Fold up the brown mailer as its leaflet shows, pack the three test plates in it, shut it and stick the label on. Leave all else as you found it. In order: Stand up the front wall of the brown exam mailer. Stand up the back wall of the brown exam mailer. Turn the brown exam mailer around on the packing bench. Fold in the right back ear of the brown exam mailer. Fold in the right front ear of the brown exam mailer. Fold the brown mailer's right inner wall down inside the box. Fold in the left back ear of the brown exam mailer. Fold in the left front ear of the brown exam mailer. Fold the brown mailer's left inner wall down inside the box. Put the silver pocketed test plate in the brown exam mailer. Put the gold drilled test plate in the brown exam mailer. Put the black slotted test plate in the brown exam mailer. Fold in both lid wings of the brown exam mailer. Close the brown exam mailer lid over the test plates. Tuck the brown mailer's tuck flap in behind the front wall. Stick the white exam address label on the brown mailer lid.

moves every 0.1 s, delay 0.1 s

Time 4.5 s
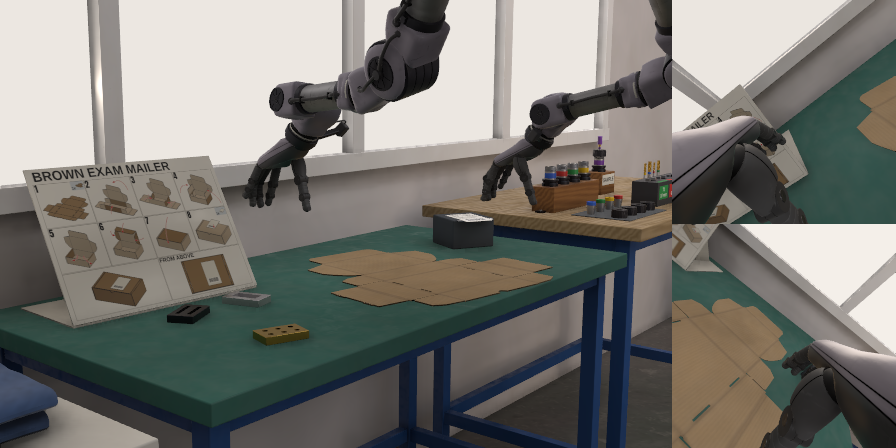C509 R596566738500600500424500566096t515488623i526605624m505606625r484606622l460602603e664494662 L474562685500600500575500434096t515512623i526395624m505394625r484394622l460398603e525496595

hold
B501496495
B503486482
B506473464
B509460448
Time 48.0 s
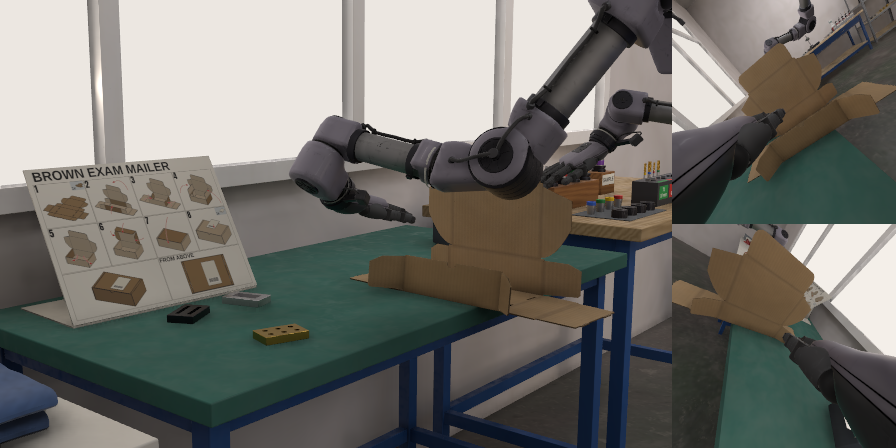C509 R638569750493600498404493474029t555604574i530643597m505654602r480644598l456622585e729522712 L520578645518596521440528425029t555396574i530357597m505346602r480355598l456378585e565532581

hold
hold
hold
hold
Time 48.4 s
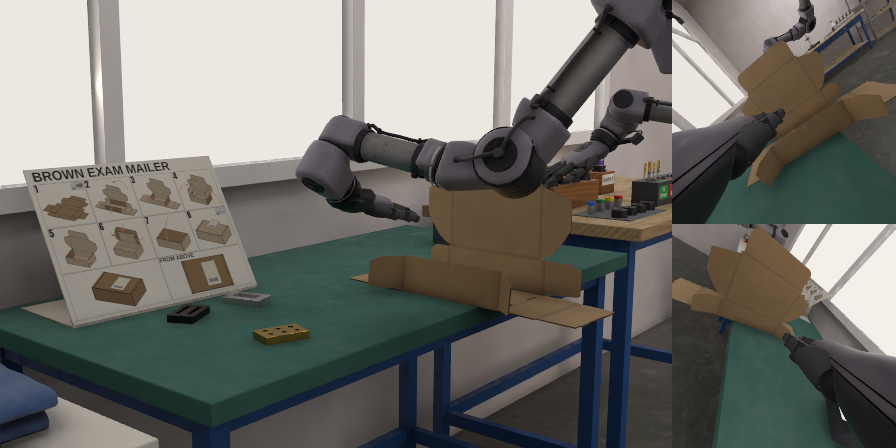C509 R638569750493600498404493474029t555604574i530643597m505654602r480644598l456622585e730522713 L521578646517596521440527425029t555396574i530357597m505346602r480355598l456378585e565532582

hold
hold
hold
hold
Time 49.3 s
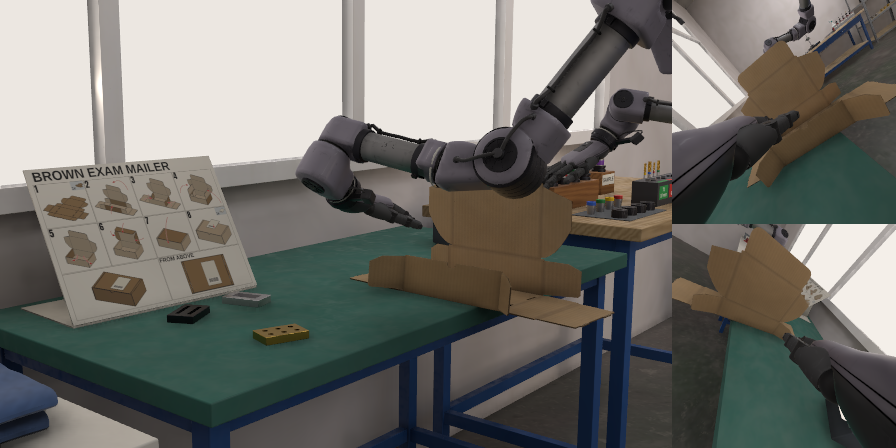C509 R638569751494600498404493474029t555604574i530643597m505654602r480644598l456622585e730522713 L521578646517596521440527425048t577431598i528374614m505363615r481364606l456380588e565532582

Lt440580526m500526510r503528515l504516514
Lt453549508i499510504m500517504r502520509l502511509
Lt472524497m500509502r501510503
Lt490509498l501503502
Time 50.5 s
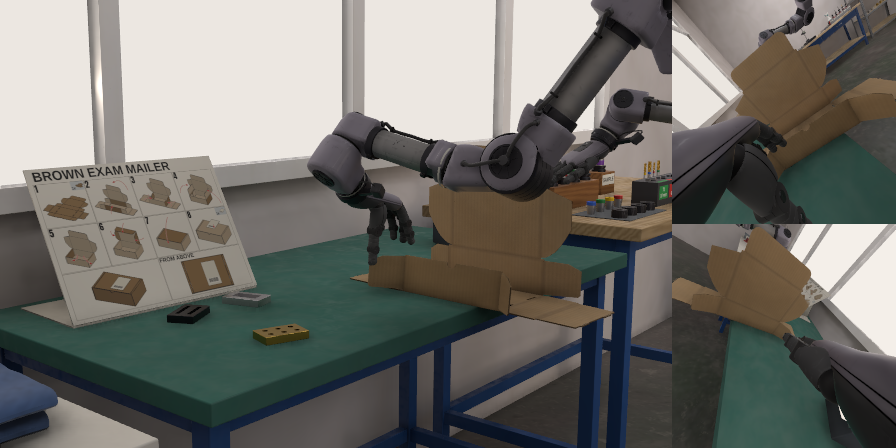C509 R638569751494600498404493474029t555604574i530643597m505654602r480644598l456622585e730522713 L525578653513598515437520425092t515505625i525400626m505397625r484399621l461402605e570535589

L512500518497501504500t500498499i500503499m500505500r500505500l500502501
L512500518497501504500m500504500
L512500517496502503500t500499499i500503499m500505500r500505500l501503502
L512500518496502503500t500497500i500504500m500505500l500502501
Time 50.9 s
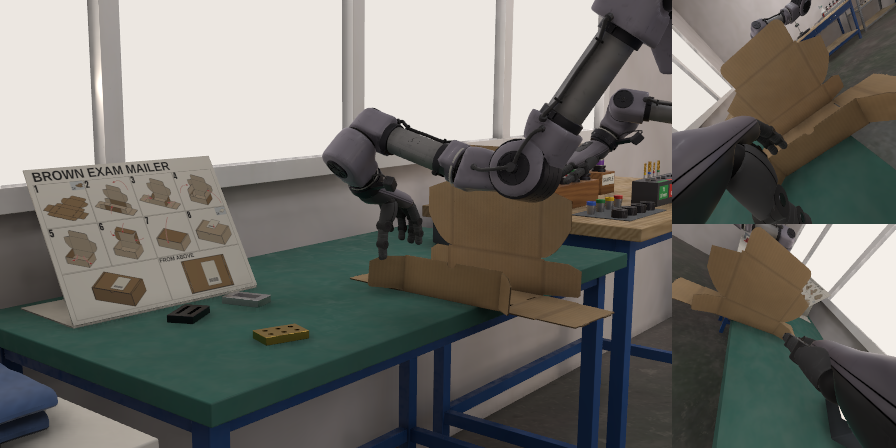C509 R638569751494600498404493474029t555604574i530643597m505654602r480644598l456622585e730522713 L530578660509599510434513426084t515502624i525404625m505403625r485405621l462406607e575537597

L512501519496501503500t500494500i499506500m500505500r500505500l501504501
L512501518496501503500m500505500l501502501
L512500518496501503500t500495500i500505500m500505500r500505500l500502501
L511500518497502504500m500505500l501503501
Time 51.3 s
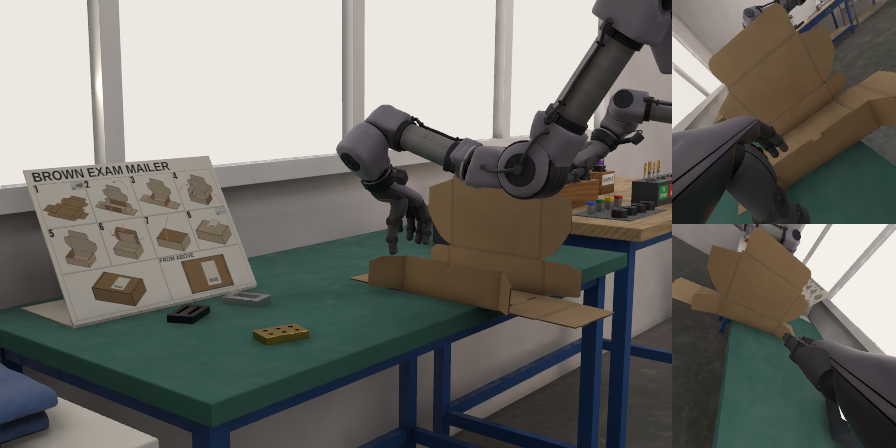C509 R638569751494600498404493474029t555604574i530643597m505654602r480644598l456622585e730522713 L535578668504600504433506426072t515496624i524411625m505409625r485410621l463409608e580537607

L512500518497502504500t500489500i499507500m500502500r500505500l501506501
L512501517496501503500t500499500i500502500m500501500r500502500l500501500
L511503516497501503500t500498500i500504500m500504500r500504500l500501500
L509506513498501503500t500499500m500505500r500504500l501503500
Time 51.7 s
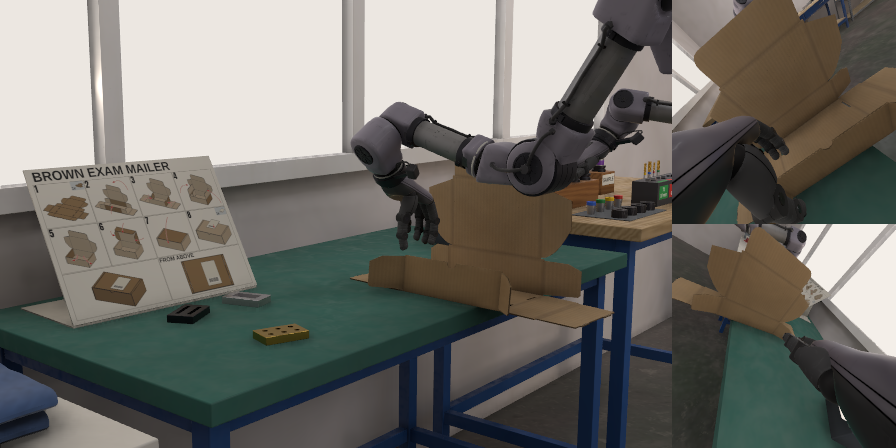C509 R638569751494600498404493474029t555604574i530643597m505654602r480644598l456622585e730522713 L539579675500600500431499428063t515492624i524415625m505412625r486414621l463413609e586536615

L506510509498501502500t500496500i500505500m500505500r500505500l501506500
L503514506t500496500m500505500r500504500l501505500
L501517503t499496500i500505500m500505500r500505500l501505500
L500520500t500496500m500505500l501504500
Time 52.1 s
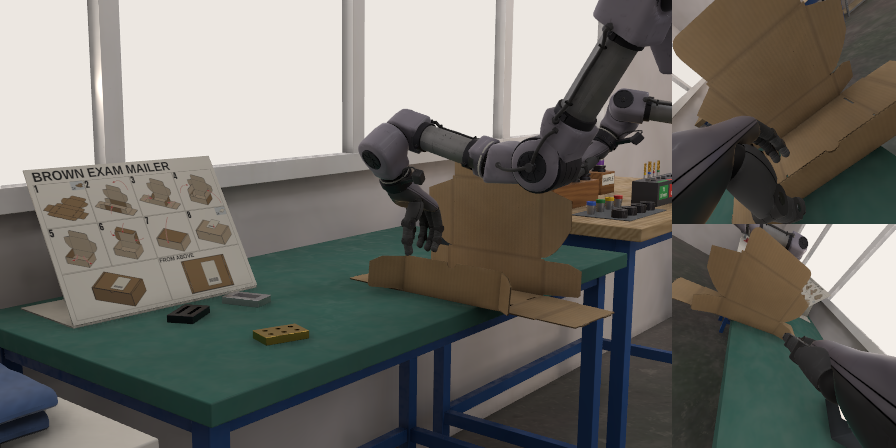C509 R638569751494600498404493474029t555604574i530643597m505654602r480644598l456622585e730522713 L541584678498600498430497428052t515487624i523421625m505419625r486420621l465420609e588535618

L500522499t500496500i500505500m500505500r500505500l501505500
L499522499t500496500m500505500
L499517499t500496500
Lt500493499i500504500l500501500
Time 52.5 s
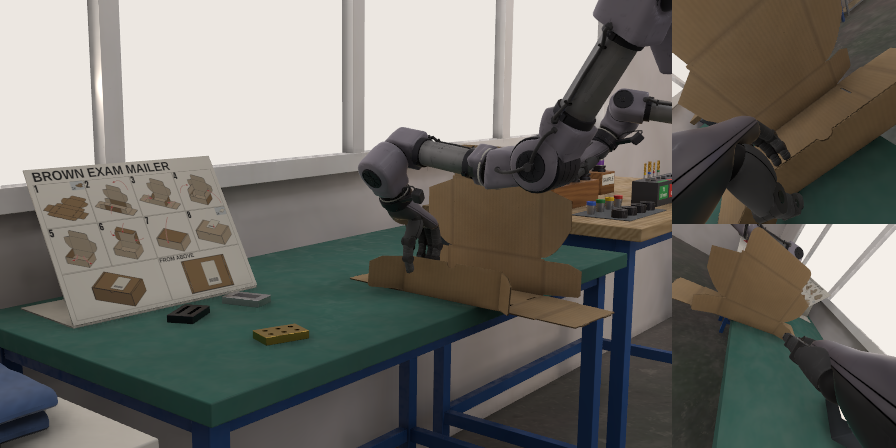C509 R638569751494600498404493474029t555604574i530643597m505654602r480644598l456622585e730522713 L541593677498600498430497428042t515482624i523425625m505425625r487425621l466424609e587535618

Lt501485497i499508499m500504499
Lt500501500i500499500m500501500
Lt500494499i500503499m500504499r500504500l501504500
Lt499504502i500499501m500501501r500501500l500501500
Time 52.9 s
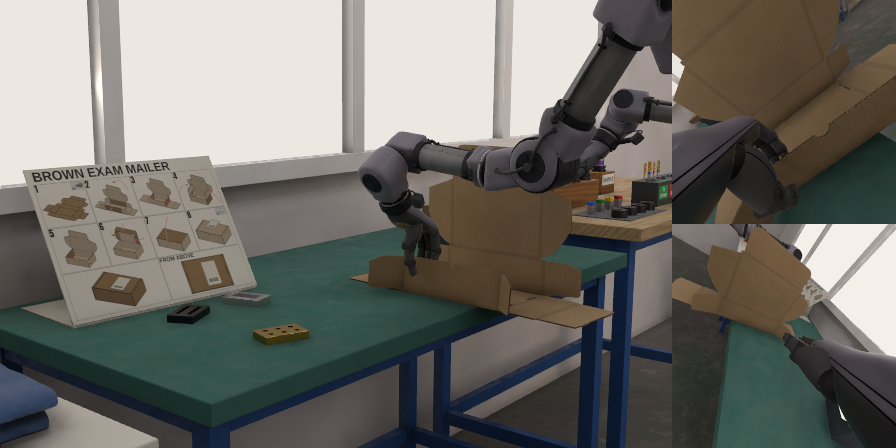C509 R638569751494600498404493474029t555604574i530643597m505654602r480644598l456622585e730522713 L541593677498600498430497428033t515476623i523429625m505428625r487426621l466426609e587535618

Lt500498501i500503501m500504501r500503500l501504500
Lt500499501i500503501m500504501r500504500l501505500
Lt500496500i499505500m500506500
Lt500496500i499506500m500506500r500504500l501505500
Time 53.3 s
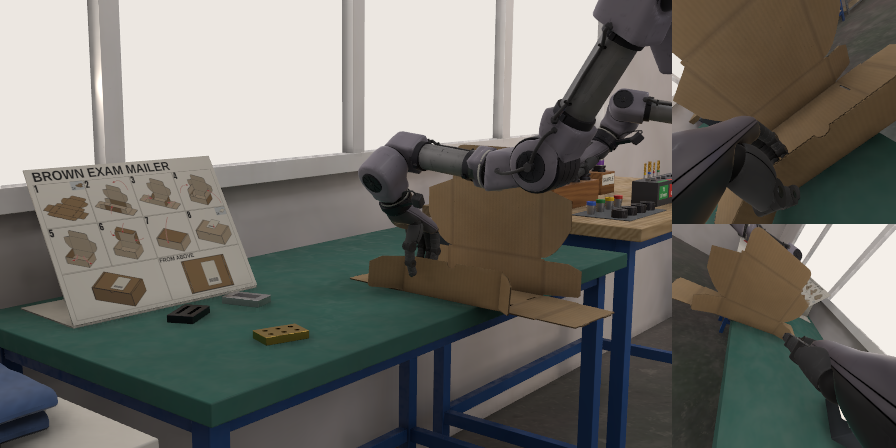C509 R638569751494600498404493474029t555604574i530643597m505654602r480644598l456622585e730522713 L541593677498600498430497428025t515473624i522433626m505433626r487431621l467431609e587535618

Lt500496500i499506500m500506500r500504500l501505500
Lt500496500i499506500m500506500r500504500l501505500
Lt500496500i499506500m500506500r500504500l501505500
Lt500496500i499506500m500506500r500504500l501505500
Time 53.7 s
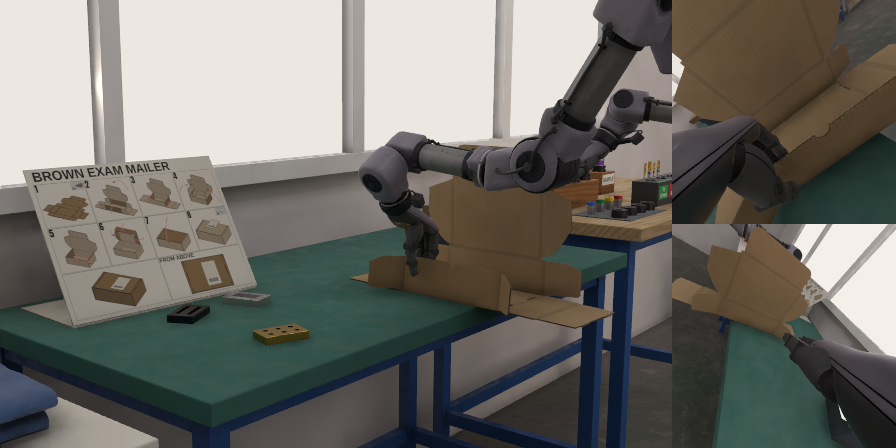C509 R638569751494600498404493474029t555604574i530643597m505654602r480644598l456622585e730522713 L541593677498600498430497428013t515468624i522441626m505441626r488435621l469437609e587535618

Lt500496500i499507499m500507499r500504500l501505500
Lt500495500i499507499m500507499r500504500l501505500
Lt500495500r500504500l501505500
Lt500495500r500504500l501505500
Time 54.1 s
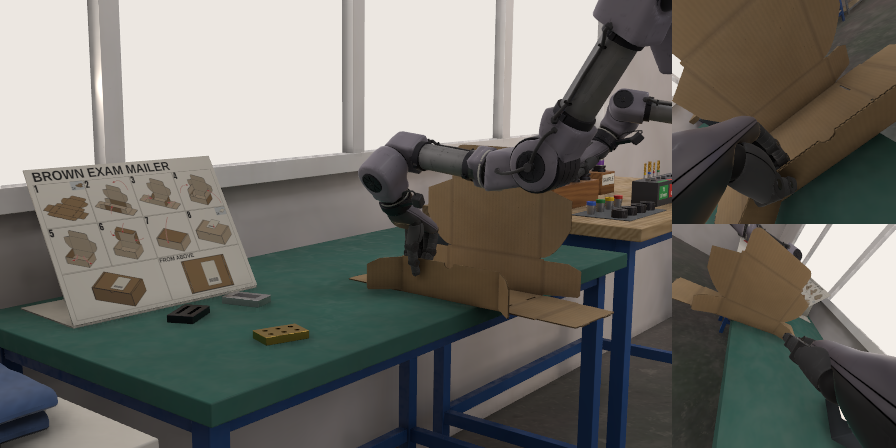C509 R638569751494600498404493474029t555604574i530643597m505654602r480644598l456622585e730522713 L541593677498600498430497428001t515464625i521448625m505448626r488440621l470444609e587535618

Lt501488496i500505498m500503498r501506500l501507500
Lt503475488i499513494m500507496r501508500l501506500
Lt505464480i498520490m500511494r501510500
Lm500511494l500504499
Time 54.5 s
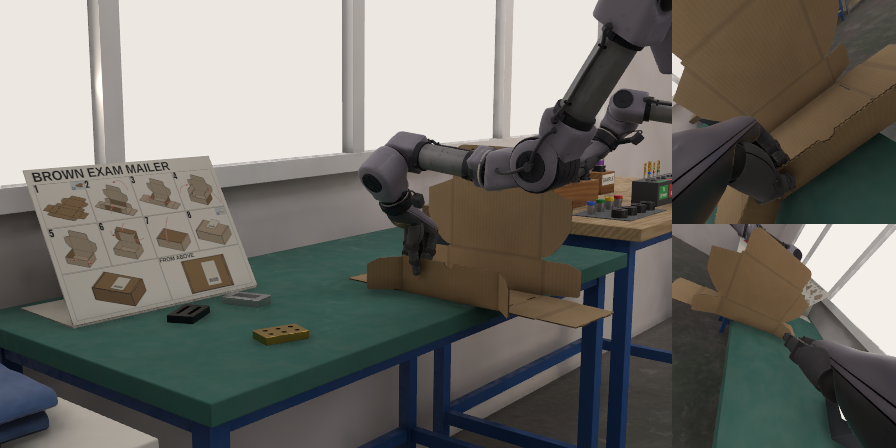C509 R638569751494600498404493474029t555604574i530643597m505654602r480644598l456622585e730522713 L541593677498600498430497428000t515461624i521449625m505448625r489448622l471450610e587535618

Lt505465481i498521490m500512494r500506497l500504499
Li498521489r501507497l500503499
Lr500506497l499501499
Lr500504498l499501500
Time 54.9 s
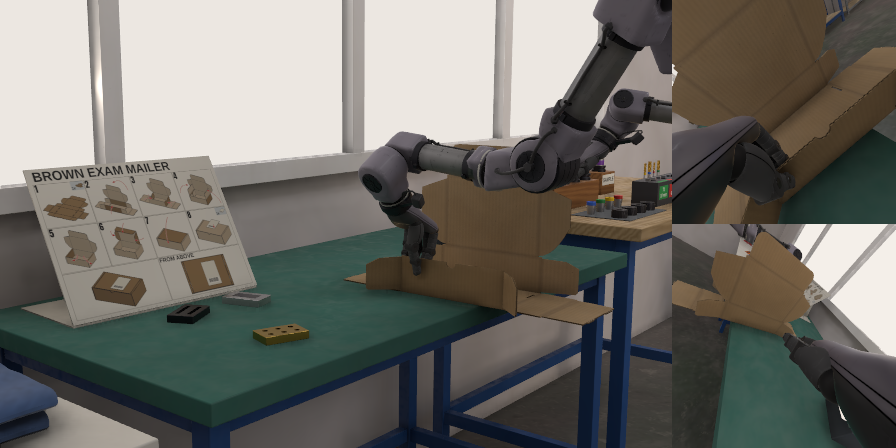C509 R638569751494600498404493474029t555604574i530643597m505654602r480644598l456622585e730522713 L541593677498600498430497428000t515461624i521449625m505450625r489451622l472453609e587535618

hold
Lt506465480r500504498l499500500
Ll499501499
Ll499501500
Ll499500500
Lt505465481l499501500
Ll499501500
L499500493500495500500l499501500
L497500479500486500500l498501500
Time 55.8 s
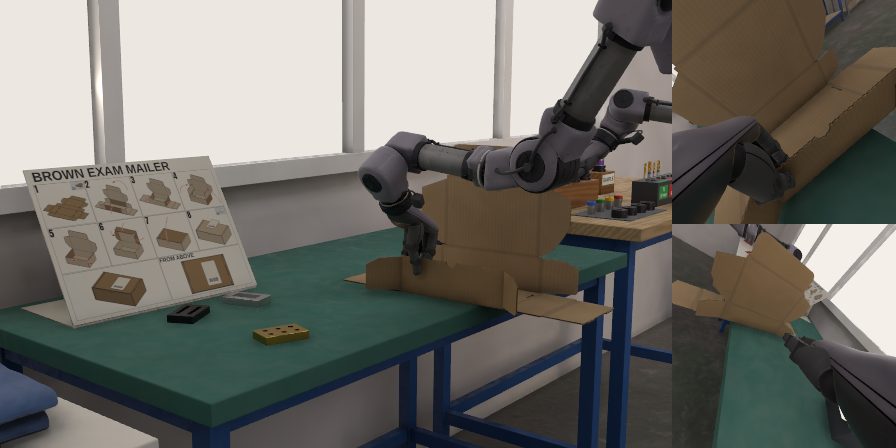C509 R638569751494600498404493474029t555604574i530643597m505654602r480644598l456622585e730522713 L541593677498600498431497428000t515461624i521449625m505449625r489450622l472452609e587536617

L497501466500479500500r500505498l498501499
L498501462500476500500l498501499
L499500465500477500500l498501500
L500500466500477500500l498499500
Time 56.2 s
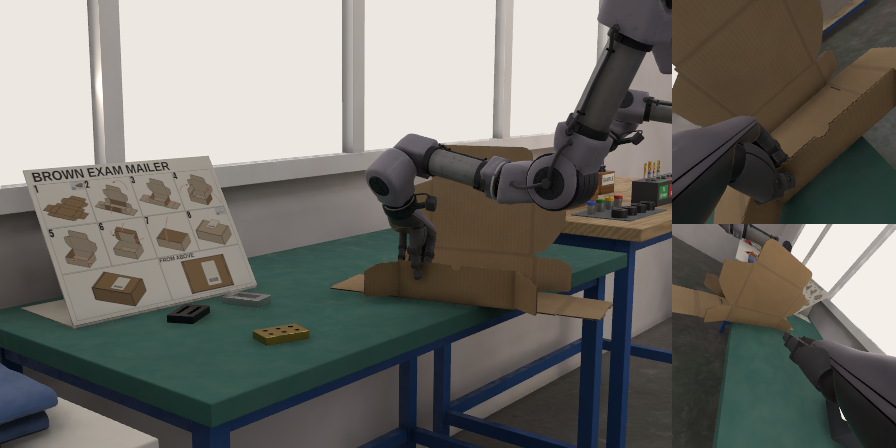C509 R638569751494600498404493474029t555604574i530643597m505654602r480644598l456622585e730522713 L540593664499600497455497411000t515461624i521449625m505449625r489451622l472452609e595544600

L502501466500477500500l498500500
L505501467500477500500l500501500
L506500469499477500500
L507500470499477500500
